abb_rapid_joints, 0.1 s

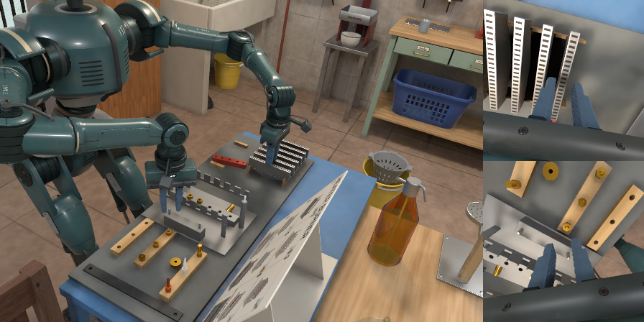R joints 94 40 -103 104 -90 79 -70, 451 -158 115, 1 0 -100, -72 -69 -1, 23. L joints 84 37 -93 78 -94 82 -139, 545 220 87, 0 0 -100, 0 -100 0, 22. Torso joints 389. Base. Camera 901 -760 759, -35 75 -56, 87 48 10
T_ROB_R: MoveAbsJ [93.9,40.0,-102.6,103.9,-89.8,79.2,-70.2], vmax, fine, tool0;
T_ROB_R: g_MoveTo 22.5;
T_ROB_L: MoveAbsJ [83.9,37.1,-93.0,77.9,-93.5,82.4,-138.9], vmax, fine, tool0;
T_ROB_L: g_MoveTo 22.5;
Set_torso [389.5];
Set_base [0.0,0.0,0.0];

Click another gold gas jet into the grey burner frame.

T_ROB_R: MoveAbsJ [92.9,47.6,-103.4,104.7,-91.0,78.7,-70.3], vmax, fine, tool0;
T_ROB_L: MoveAbsJ [83.9,37.1,-93.0,77.9,-93.5,82.5,-138.8], vmax, fine, tool0;
Set_base [0.0,0.1,0.0];
